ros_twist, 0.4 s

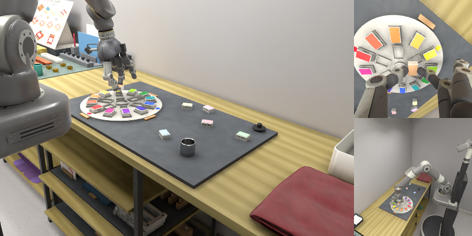R 585 260 87, 12 -12 -98, 92 39 7, 21, tips 0 -24 175, 30 108 171, 0 21 178, -30 95 176. Base. Camera -212 -668 492, 72 56 -41, 63 -78 4

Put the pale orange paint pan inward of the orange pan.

twist: {linear: {x: -0.108, y: 0.016, z: -0.043}, angular: {x: 0.00, y: 0.01, z: 0.11}}
gripper: {position: 0.006}
thumb: {thumb_x: 0.000, thumb_y: 0.000, thumb_z: 0.000}
index: {index_x: 0.000, index_y: 0.000, index_z: 0.000}
middle: {middle_x: 0.000, middle_y: 0.000, middle_z: 0.000}
ring: {ring_x: 0.000, ring_y: 0.000, ring_z: 0.000}
cmd_vel: {linear: {x: 0.000, y: 0.000}, angular: {z: 0.000}}
